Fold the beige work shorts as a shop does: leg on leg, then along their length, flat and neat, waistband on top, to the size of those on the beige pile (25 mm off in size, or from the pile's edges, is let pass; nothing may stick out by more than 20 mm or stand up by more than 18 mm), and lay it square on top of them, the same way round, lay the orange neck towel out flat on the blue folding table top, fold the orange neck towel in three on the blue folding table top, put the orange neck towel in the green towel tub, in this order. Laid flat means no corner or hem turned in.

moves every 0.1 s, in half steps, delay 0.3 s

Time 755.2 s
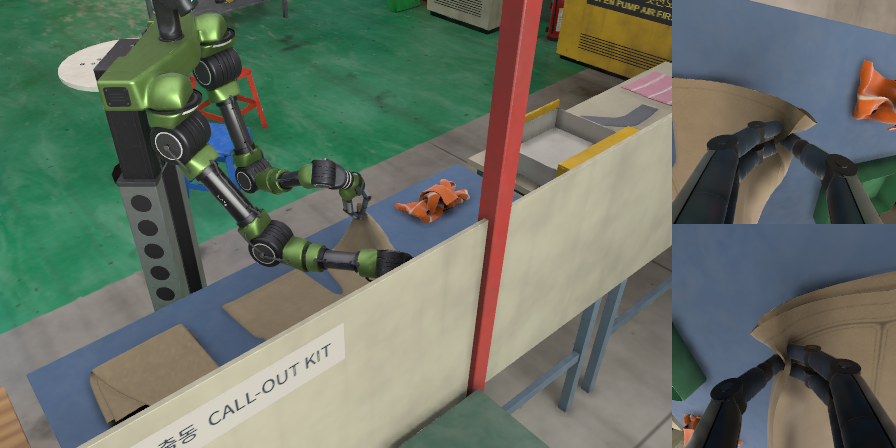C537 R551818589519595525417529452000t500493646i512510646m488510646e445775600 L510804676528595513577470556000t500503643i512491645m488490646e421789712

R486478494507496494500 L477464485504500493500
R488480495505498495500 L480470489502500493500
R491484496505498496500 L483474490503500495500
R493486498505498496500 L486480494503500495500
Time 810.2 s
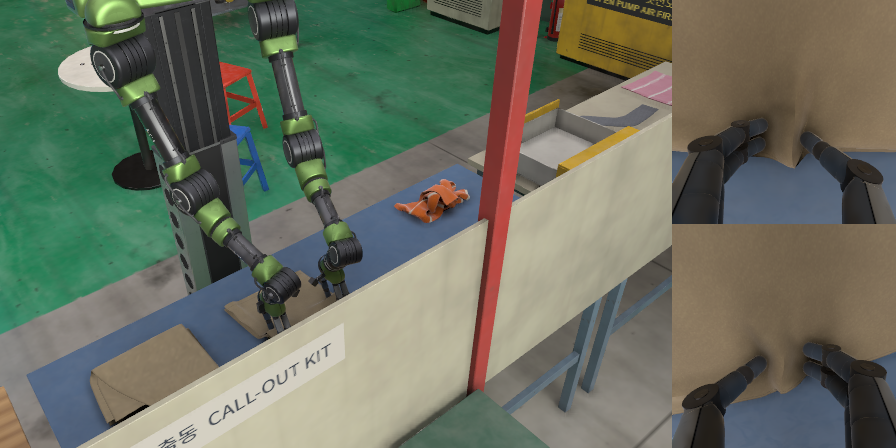C537 R445837577500600499561499420037t500474645i512528646m488527647e398735609 L487837609500600499439501579033t500525646i512475647m488474647e468736663

Rt500505500i500496500m500495500 Lt500494500i500507500m500505500
Rt500505500i500495500m500495500 L497504505t500493499i500507499m500505500
Rt500505500m500495500 Lt500493499i500508499m500506500
Rt500505500i500496500m500495500 Lt500498499i500508499m500506500
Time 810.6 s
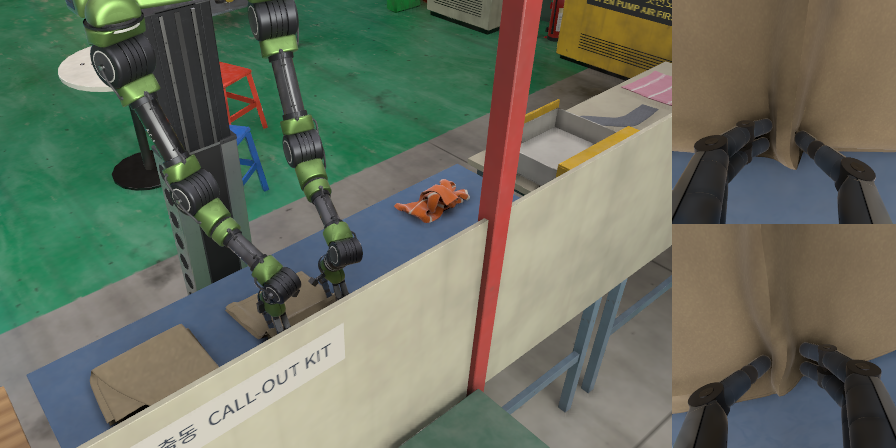C537 R445837577500600499561499420029t500478645i512524646m488523647e398735609 L487837609500600499439500579023t500519646i512480648m488478647e468736663

Rt500505500i500495500m500494500 L499504502m500506499
Rt500503500m500494500 Li500507499m500507499
Rt500500499i500495500m500494499 Li500507499
R497504503i500495500m500493499 Li500507499m500506500
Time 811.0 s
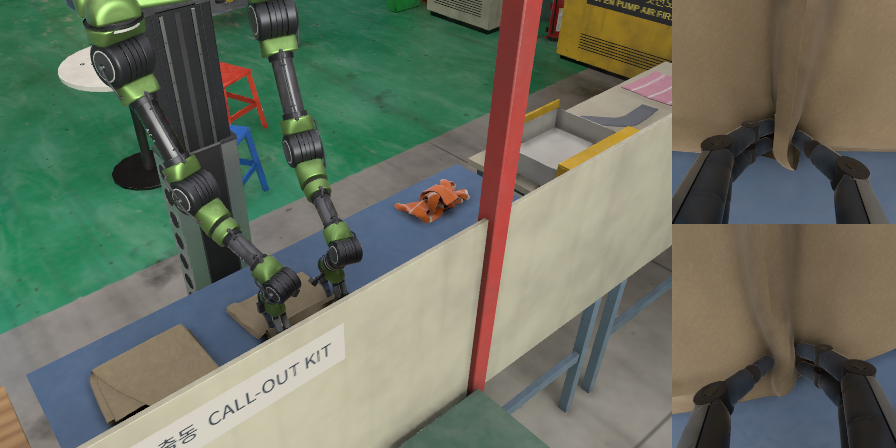C537 R445837577500600499561499420023t500481646i512521646m488520647e398735609 L487837609500600499439500579016t500516646i512484648m488481647e468736663

Ri500495500 Lt500499500i500502499m500506500
Ri500495500m500494500 Lm500506500
Rt500501500i500495500m500494500 Li500503499m500502499
Rt500501500i500494500m500494500 Lt500486494i500512495m500511495
Rt500501500i500494499m500493499 L498502507t500474487i500521490m500521490
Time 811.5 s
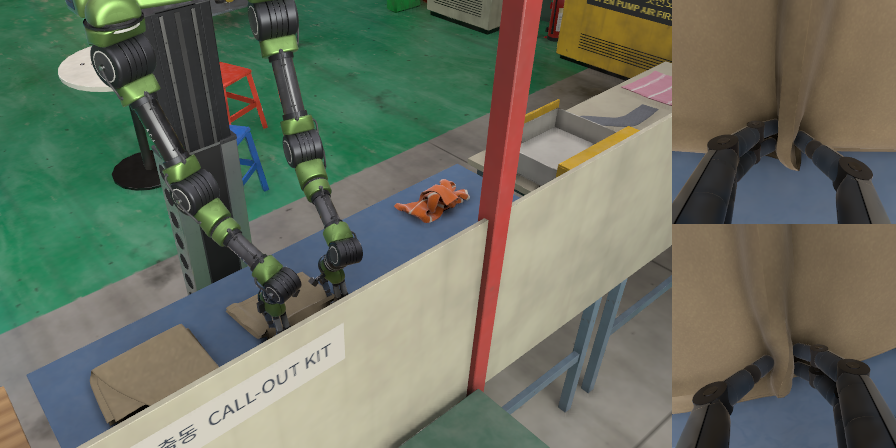C537 R446837577500600499561499420019t500480645i512517647m488515647e398735609 L487837608500600499439500579014t500518646i512488647m488486648e468736663

Ri500493499m500492499 L497502505t500467480i500527486m500527486
Rt500501500m500492499 L499502504t500471483
Ri500494500m500498499 Lt500473484i500524487m500522488
Ri500494500 L501504504
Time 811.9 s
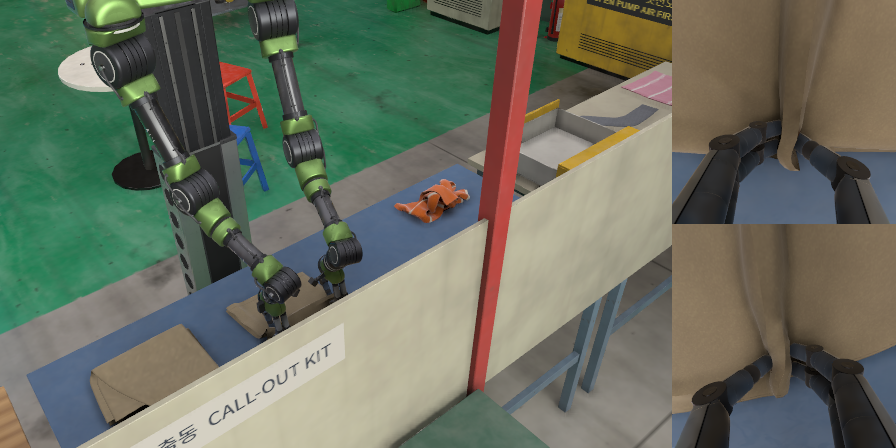C537 R446837577500600499561499420015t500480646i512512647m488511648e398735609 L487837609500600499439500579002t500511643i512493645m488492645e468736663

Ri500494500
R495504504t500507497i500494497m500493497
Rt500520492i500484492m500483493
Rt500531484i500476486m500475487 L499504504
Rt500531483i500475486m500474486
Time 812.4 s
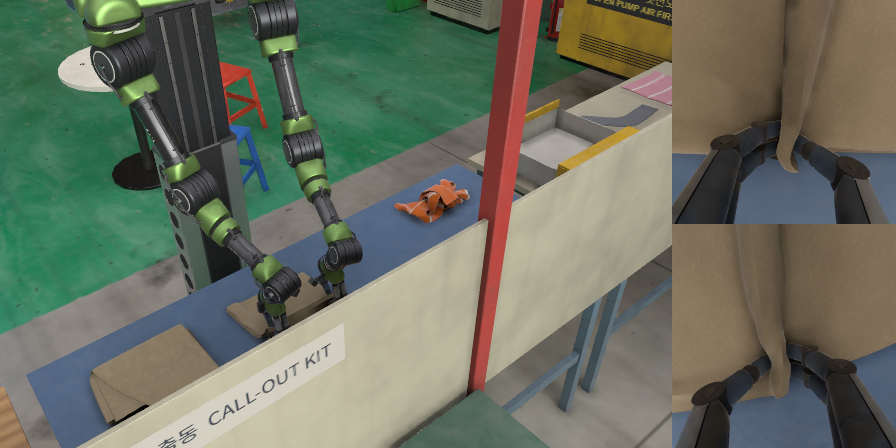C537 R446837577500600499561499420013t500479646i512509648m488509647e398735609 L487837609500600500439500579001t500511642i512494645m488493645e468736663

hold
R495506504i500477487
hold
hold
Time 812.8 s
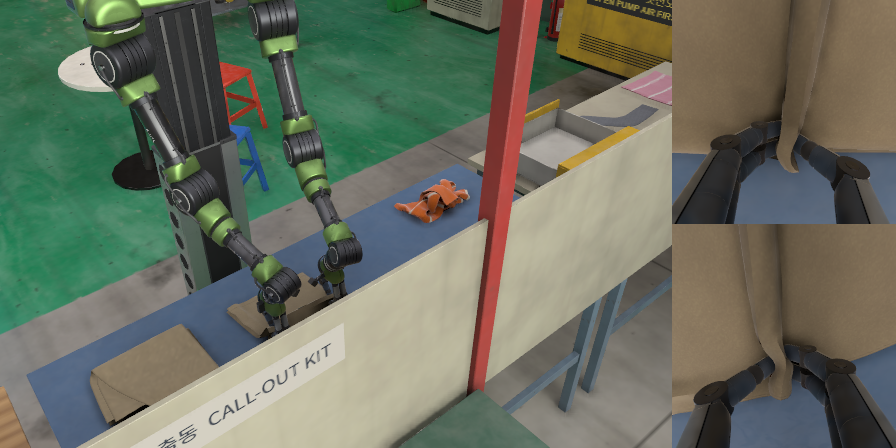C537 R446837577500600499561500420002t500486643i512505645m488504645e398735609 L486837609500600500439500579001t500511642i512494645m488493645e468736663

hold
hold
L501504504
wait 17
L499502504
hold
hold
L501504504
hold
hold
hold
R497500503498500499500 L499498504498500499500
R497492503495500497500 L499490504497500497500
R495482504493500496500 L499482504492500494500
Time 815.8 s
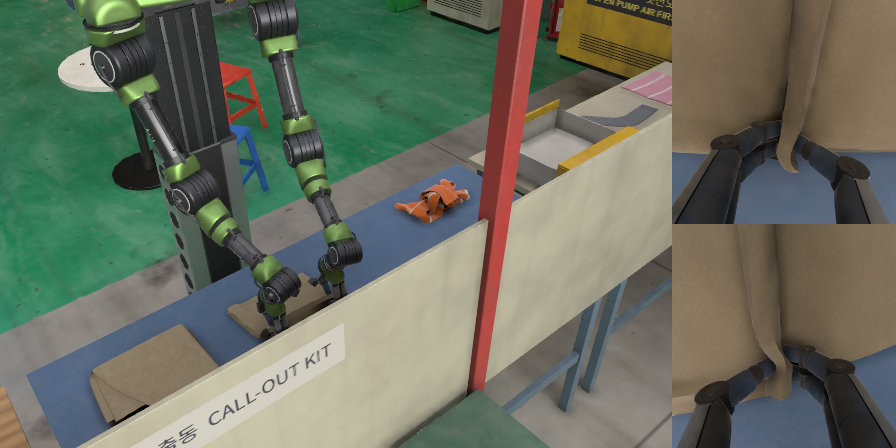C537 R445837577500600499561499420002t500486643i512505645m488504645e398735609 L487837609500600500439500579001t500511642i512494645m488493645e469736663

R495472504490500492500 L499472504490502492500
R494462502487500491500 L499462504487502489500
R496456501485500490500 L497454505486500487500
R496452501484500488500 L497452505484500488500
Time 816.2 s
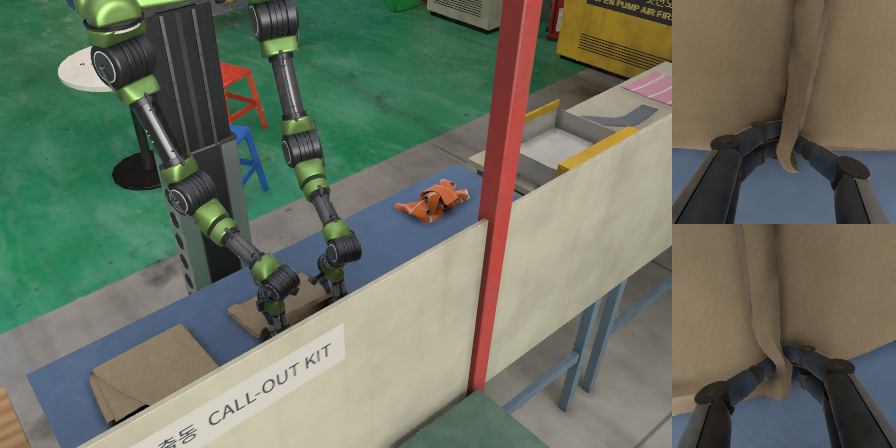C537 R445835577502600496560496420001t500486643i512504645m488504645e394738612 L487835609502600496439504579001t500511642i512494645m488493645e466739668

R498450501484500488500 L499450502484500488500
R498450501484500488500 L501452502484500488500
R500452500485500490500 L502452499484500488500
R499456498485500490500 L500456500487500489500
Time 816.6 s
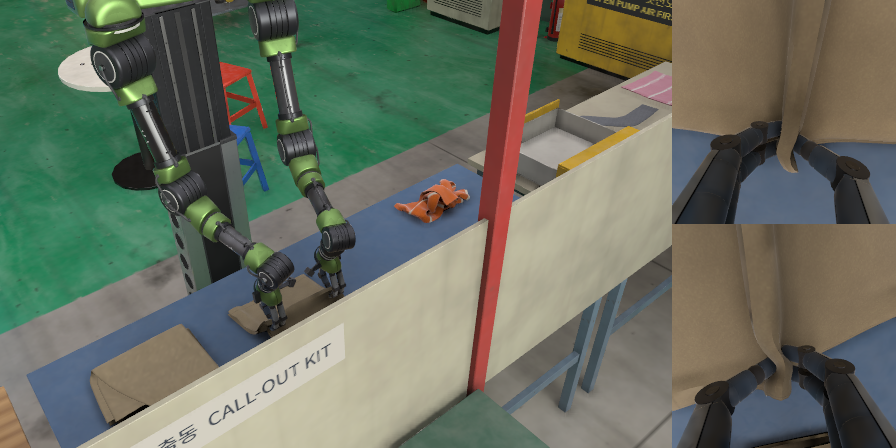C537 R445828577509599488560485421000t500487643i512504645m488504645e386742619 L486828609508599488440514579001t500511642i512494645m488493645e462742678

R498460499487500491500 L500458500487500491500
R498466499490500492500 L500466500490500492500
R498474499492500494500 L500474500492500494500
R498482501 L500484500
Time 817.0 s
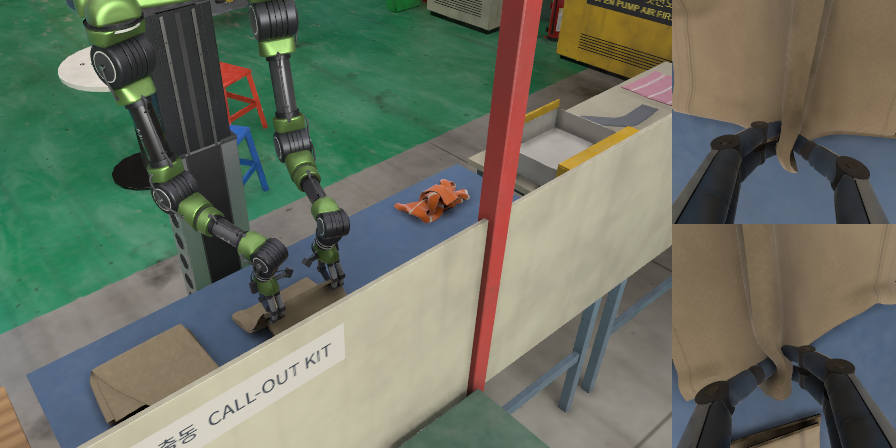C537 R446821577514597480559476423000t500487642i512504645m488504645e380744624 L487821608514597481441524577001t500511642i512494645m488493645e459744684

R498492501
hold
hold
hold
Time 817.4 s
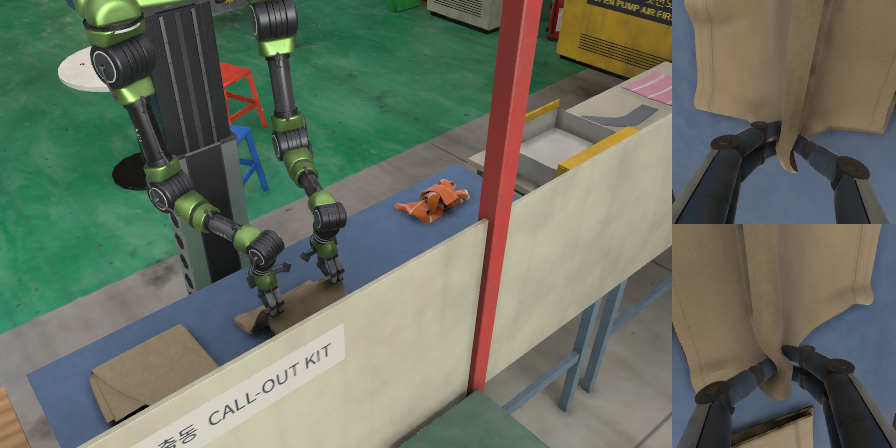C537 R446817576517596477558472423000t500487642i512504645m488504645e377745626 L487817608517596477442528576001t500511642i512494645m488493645e458745687

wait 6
R500492500498500499500 L501494502498500499500
R500486500495500497500 L500486500495500497500
R502478499493500496500 L502478499493500496500
R501472498492500494500 L501474498492500494500
R501466498490500492500 L503468497490500492500
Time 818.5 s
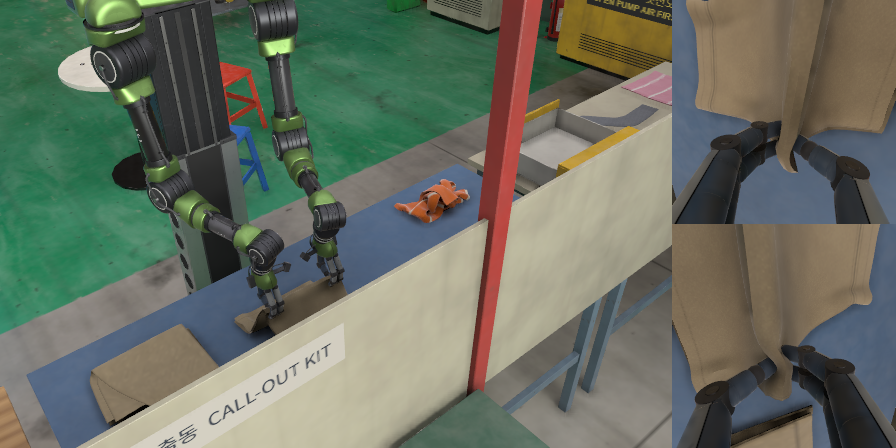C537 R446817576517596477558471424000t500487642i512504645m488504645e377745626 L487817608517596477442529576001t500511642i512494645m488493645e457745688

R501462496490500492500 L503462495490500492500
R502456493487500491500 L503456495487500491500
R502452491485500490500 L502452493485500490500
R504446491484500488500 L504446491484502488500
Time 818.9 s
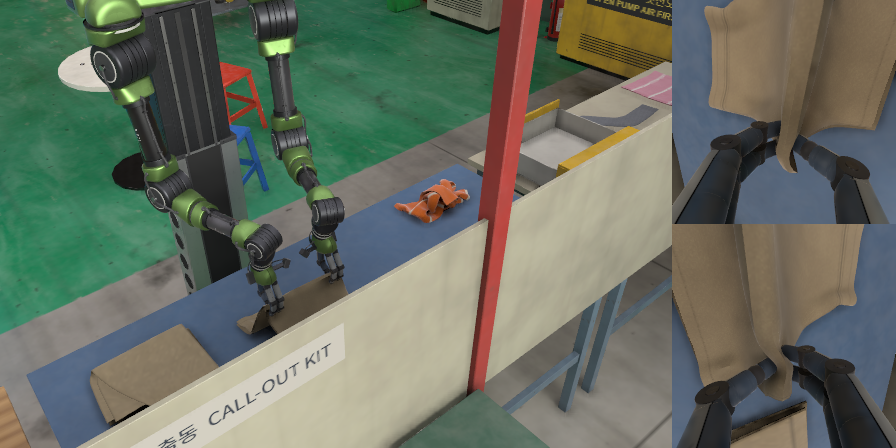C537 R446813576520594472556466425000t500487642i512504645m488504645e374745628 L487813607520594472443534575001t500511642i512494645m488493645e456745690

R505442488482500488500 L505442488484502488500
R506436484482500486500 L506436486482502486500
R507434481480500487500 L509434481482500486500
R508432477482500486500 L511432478482500486500
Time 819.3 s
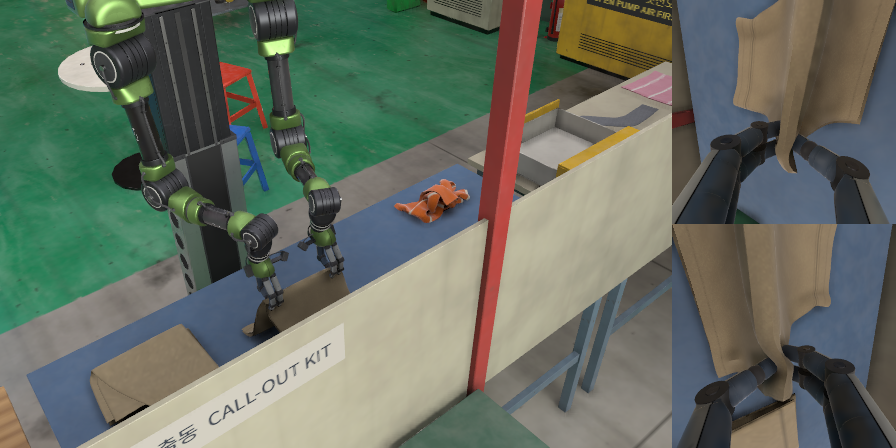C537 R447805574526590465554457428000t500487642i512504645m488504645e371746630 L488805605525590465446543572001t500511642i512494645m488493645e455746694

R512430474482500486500 L512432474482500486500
R512432470482502486500 L513432472482500486500
R514434467482502486500 L516432467482500486500
R515436465482500488500 L517434464482500488500
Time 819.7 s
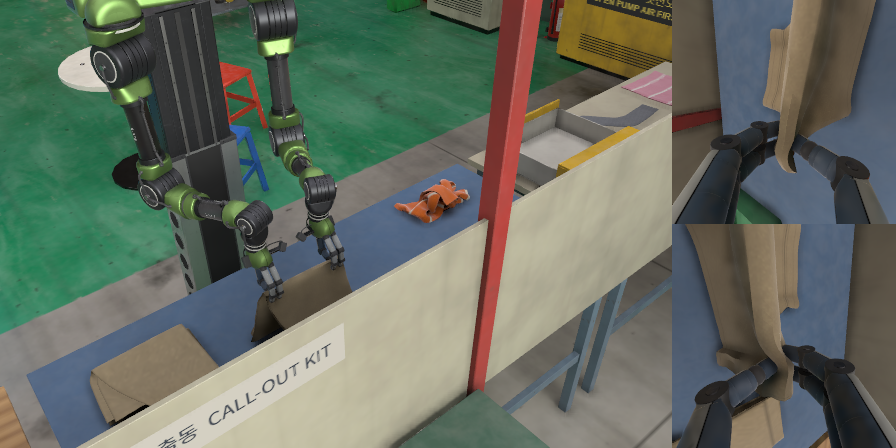C537 R449795571532584457551446433000t500487642i512504645m488504645e369746632 L490795602532584457450554568000t500511642i512494645m488493645e454746696

R517436462485500490500 L519436462484500488500
R518440460485500490500 L520440459487500489500
R519442455487500491500 L521442455487500489500
R522446452487500491500 L522446452487500491500
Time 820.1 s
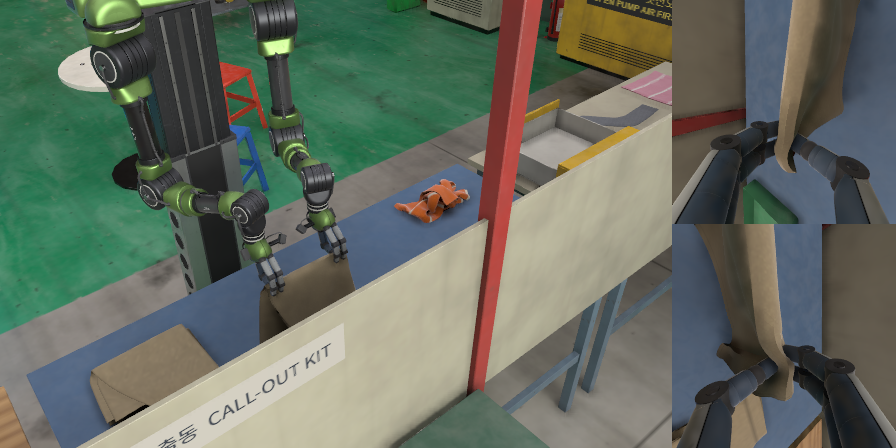C537 R451784565538577449546437438000t500487642i512504645m488504645e369746631 L493784596537578449454563562000t500510642i512493645m488492645e454746694

R522448451490500492500 L524448450489500491500
R523452448490500492500 L525450448490500492500
R525454446490500494500 L525454446492500494500
R526458443492500494500 L526458443492500494500
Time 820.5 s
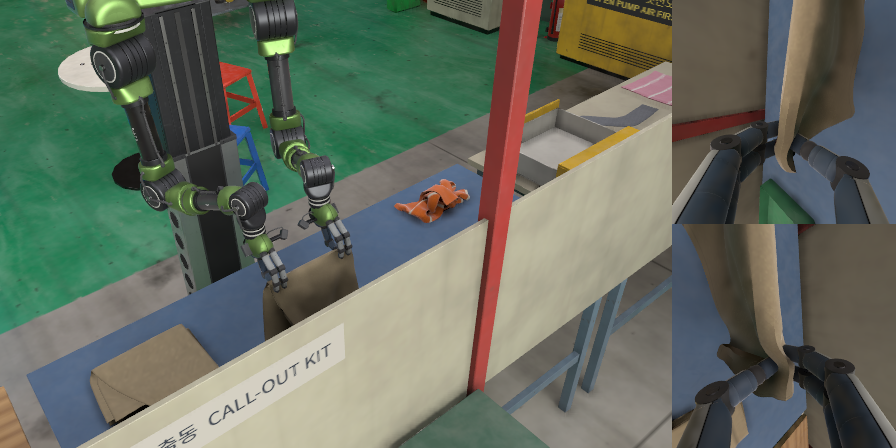C537 R455775558541572444543430442000t500487642i512504645m488504645e373745628 L496775589541572444457570557000t500510642i512493645m488492645e456745689

R525460441493500496500 L528460443493500496500
R527464441495500495500 L530464442495502495500
R527466441495500495500 L530466442495500497500
R526472443495500497500 L528472443495500497500
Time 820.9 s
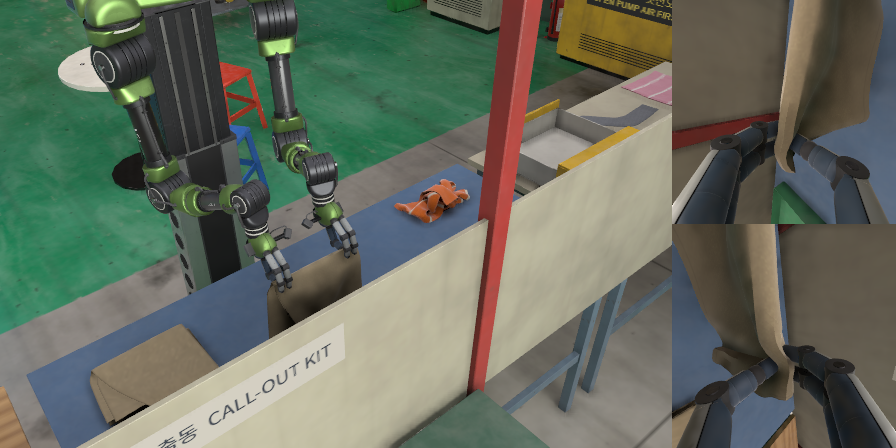C537 R459768549544568441540426446000t500487642i512504645m488504645e379744623 L501768580544568441460574554000t500510642i512493645m488492645e459743681

R525476446 L526476445
R524480450 L524480450497500497500t500475485
R522482452498500499500 L522482452
R519486457 L519486457
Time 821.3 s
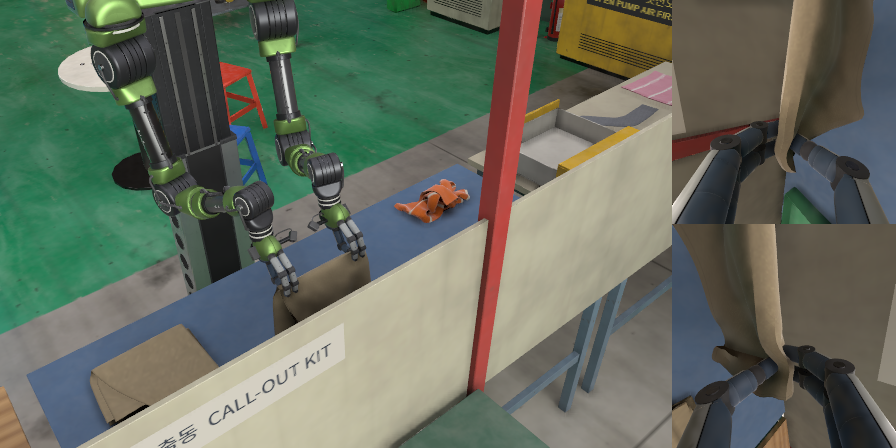C537 R464764540545565439539424447000t500487642i512504645m488504645e383742618 L505764571545566439461575553000t500510642i512493645m488492645e461741674

R516488460 L519488462
R514490467 L516490467
R513492472 L515492471
R510494476 L512494476
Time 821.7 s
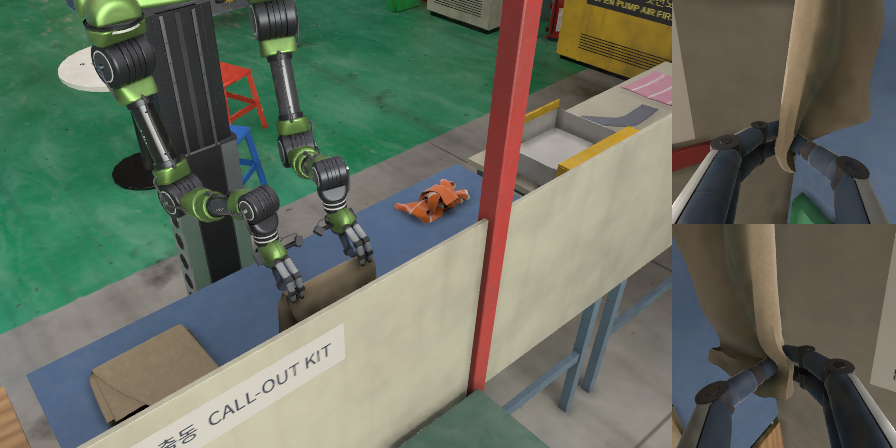C537 R468761532545565439539424448000t500487642i512504645m488504645e389740613 L509761563545564439462576552000t500510642i512493645m488492645e464738666

R509494481 L509496481
R505496488
hold
hold
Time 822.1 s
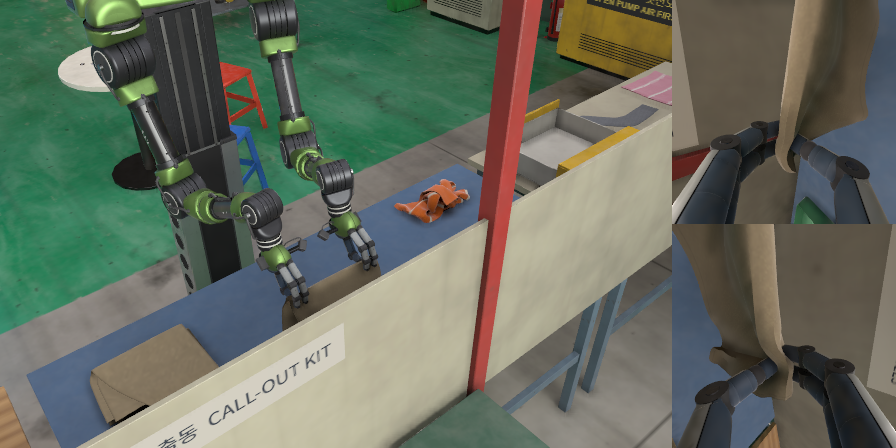C537 R470760526546565439539424448000t500487642i512504645m488504645e392737608 L512760557545564438462577552000t500510642i512493645m488492645e466735660

hold
hold
hold
hold
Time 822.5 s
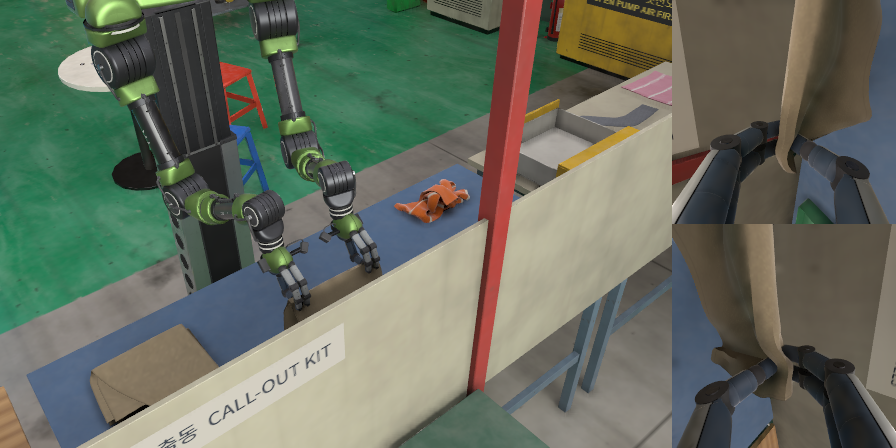C537 R471760525546564439538424448000t500487642i512504645m488504645e393737608 L512760556545564438462576552000t500510642i512493645m488492645e466735660

hold
B500499500
B500498500
B499497500
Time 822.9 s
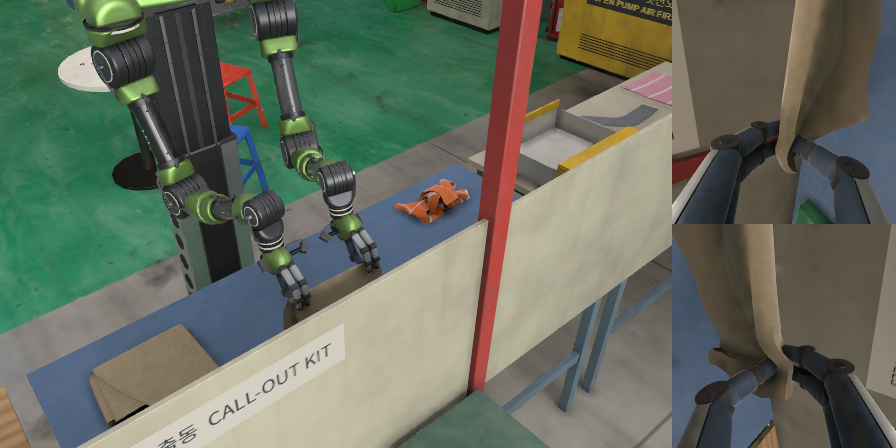C537 R471760525546564439538424448000t500487642i512504645m488504645e393737608 L512760556545564438462577552000t500510642i512493645m488492645e466735660

B499497500
L499496502 B499496500
B499495500
B499494500
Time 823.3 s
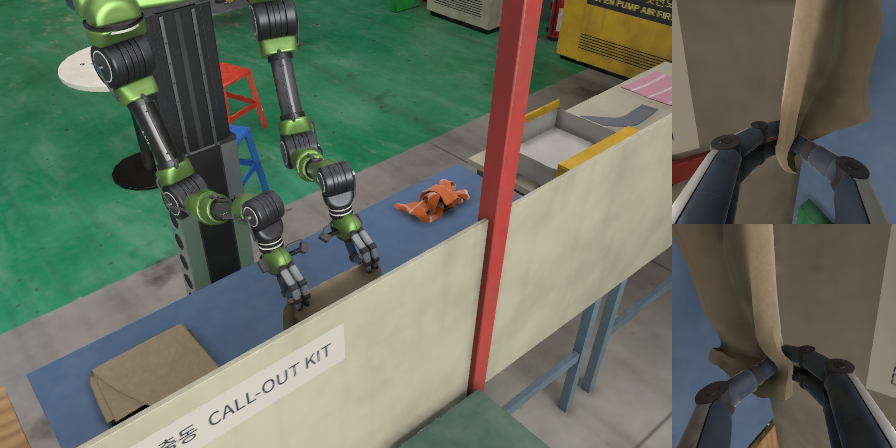C537 R470760524546564439539424448000t500487642i512504645m488504645e392737607 L512760555545564438462577552000t500510642i512493645m488492645e465735659

B499494500
B499494500
L499498502 B498493500
B498492500
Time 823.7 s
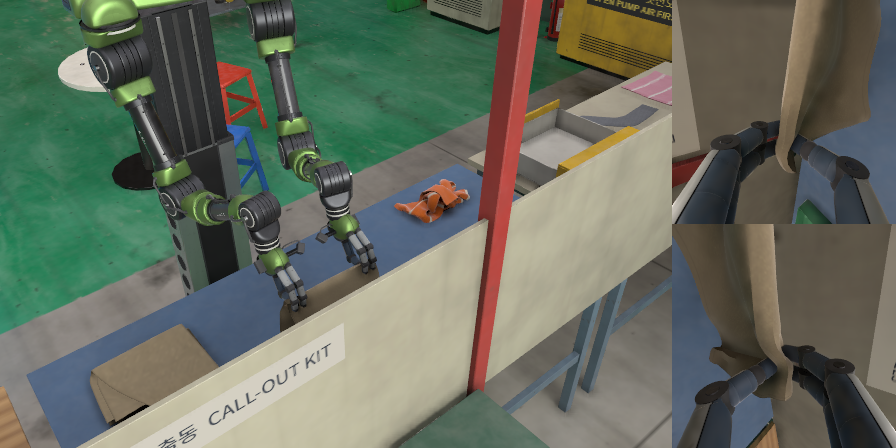C537 R468760524546564439538424448000t500487642i512504645m488504645e390737606 L510760554545564438462577552000t500510642i512493645m488492645e463735658

B498492500
B499492500
B498491500
B498490500
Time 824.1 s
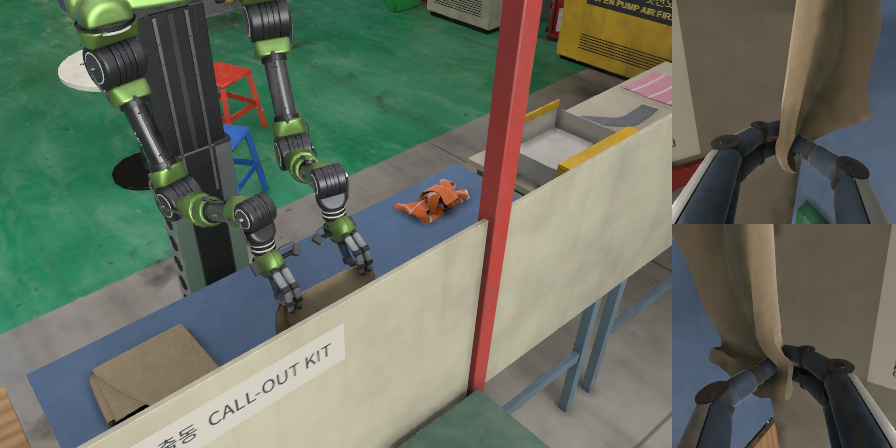C537 R466760522546564439538424448000t500487642i512504645m488504645e388737605 L507760553545564438462577552000t500510642i512493645m488492645e461735657

B498489500
B498489501
B497489501
B497488500
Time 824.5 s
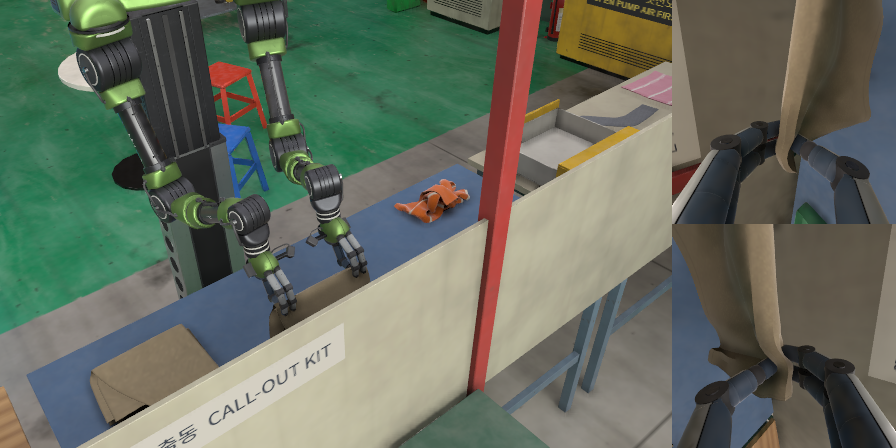C537 R462760521546564439539424448000t500487642i512504645m488504645e383737603 L504760551545564438462577552000t500510642i512493645m488492645e457735655

B498487500
B498487500
B497487500
B497486500
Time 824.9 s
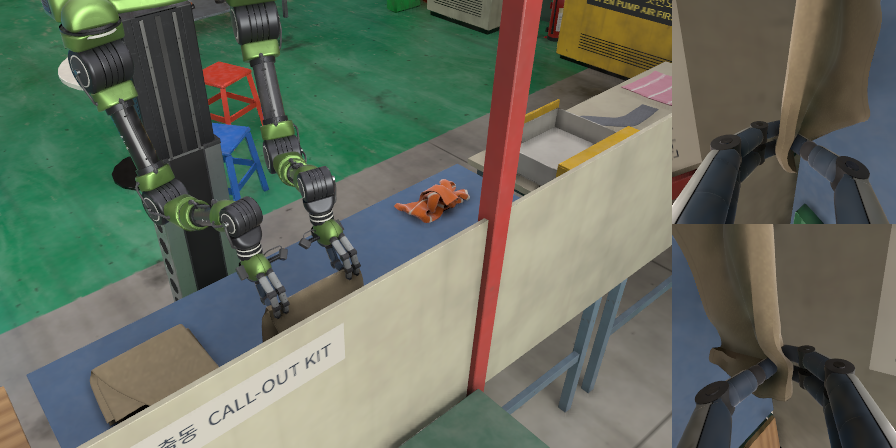C537 R458760519546564439539424448000t500487642i512504645m488504645e379737601 L499760549545564438462577552000t500510642i512493645m488492645e452735653

B497486501
B497486501
B497485500
B497484500
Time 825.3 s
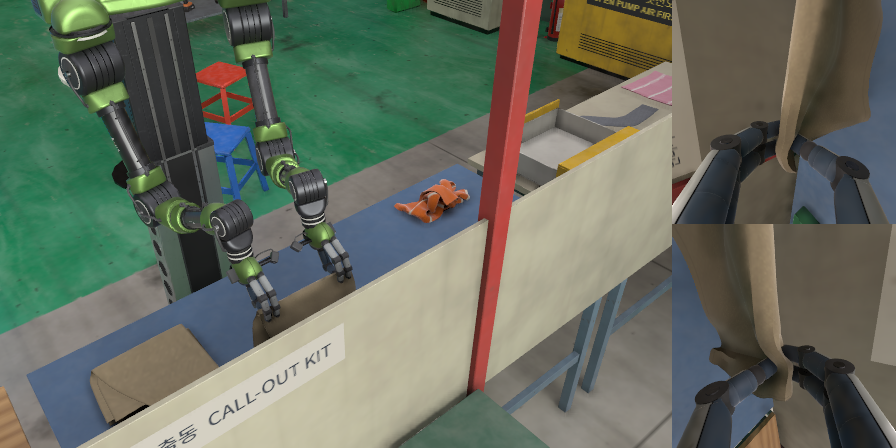C537 R453760516546564439539424448000t500487642i512504645m488504645e373737598 L494760547546564438462577552000t500510642i512493645m488492645e447735651

B496484500
B496484500
B497484500
B497484501
